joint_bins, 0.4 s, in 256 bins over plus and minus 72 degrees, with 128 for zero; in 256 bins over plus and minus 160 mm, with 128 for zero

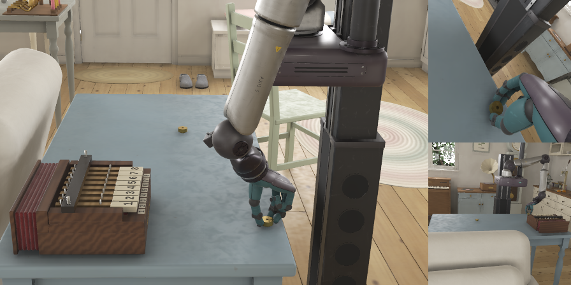R joints -82 75 -17 106 -125 -49 -18, 123 232 797, 0 0 -100, -82 -58 0, 21, tips 15 29 124, 24 64 125, 6 65 125, -10 40 64, -21 39 57. Torso joints 836. Base. Camera 296 1425 1431, -5 -93 -36, -100 4 2

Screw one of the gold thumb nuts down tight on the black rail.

128 112 120 138 121 120 130 15 128 132 127 127 126 128 128 126 127 128 128 125 128 128 126 128 128 128 128
